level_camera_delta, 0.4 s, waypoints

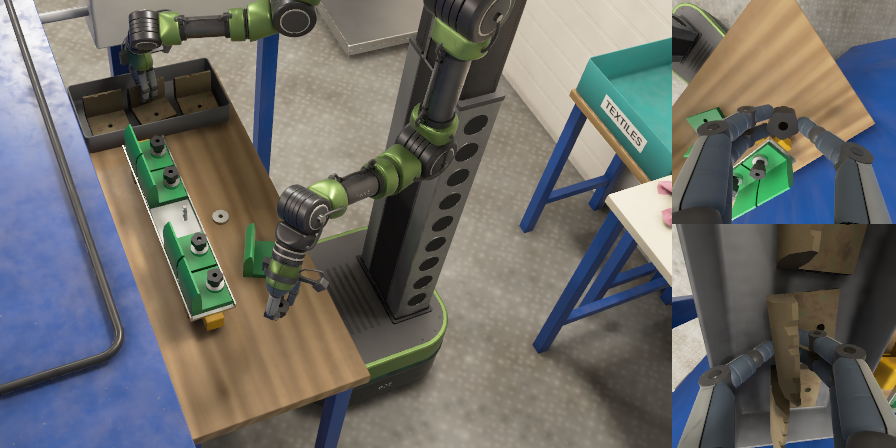R -321 1544 1583, 7 99 -10, 55 -12 -82, 16, tips 0 -17 144, 12 16 146, -12 16 147. L 46 1420 893, 1 100 0, -39 0 -92, 25, tips 0 22 145, 12 -19 146, -12 -21 146. Base. Camera 2438, 9 79 61, 99 -11 0

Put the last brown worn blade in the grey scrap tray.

R501504499500500500501t500498500i500501500m500501500 L500500500500500500485t500479492i500520492m500518493
